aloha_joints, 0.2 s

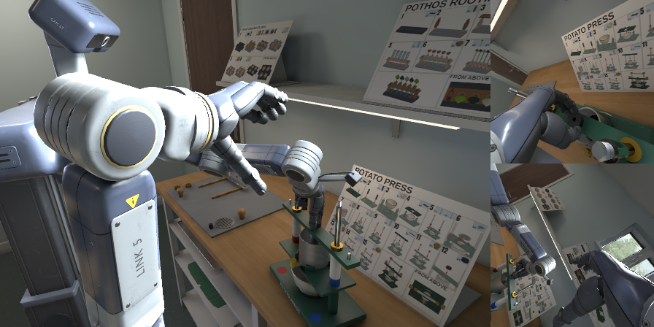R joints 81 70 -5 102 118 -102 -34, 321 -361 539, 67 23 -71, 36 73 58, 96, tips 15 -12 123, 21 106 124, 4 106 125, -13 107 122, -28 104 102. L joints -35 79 -52 34 16 -113 105, 535 -130 237, 0 0 -100, -59 -81 0, 22, tips 15 -30 123, 24 -68 125, 6 -66 124, -10 -40 63, -21 -39 57. Torso joints 710. Base. Camera 192 -739 675, 25 90 -37, 96 -28 -6
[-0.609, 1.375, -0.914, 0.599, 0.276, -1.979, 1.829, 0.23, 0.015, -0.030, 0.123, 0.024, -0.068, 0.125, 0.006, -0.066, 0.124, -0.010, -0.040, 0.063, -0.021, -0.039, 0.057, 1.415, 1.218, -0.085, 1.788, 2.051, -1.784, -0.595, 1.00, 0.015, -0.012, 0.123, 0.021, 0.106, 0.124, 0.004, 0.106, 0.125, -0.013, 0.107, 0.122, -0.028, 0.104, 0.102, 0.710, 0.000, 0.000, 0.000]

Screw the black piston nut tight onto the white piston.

[-0.579, 1.351, -0.926, 0.666, 0.274, -1.966, 1.782, 0.07, 0.018, -0.055, 0.115, 0.022, -0.053, 0.121, 0.006, -0.054, 0.120, -0.010, -0.040, 0.060, -0.020, -0.040, 0.055, 1.414, 1.218, -0.086, 1.790, 2.050, -1.782, -0.594, 1.00, 0.015, -0.012, 0.123, 0.021, 0.106, 0.124, 0.004, 0.106, 0.125, -0.013, 0.107, 0.122, -0.028, 0.104, 0.102, 0.710, 0.000, 0.000, 0.000]
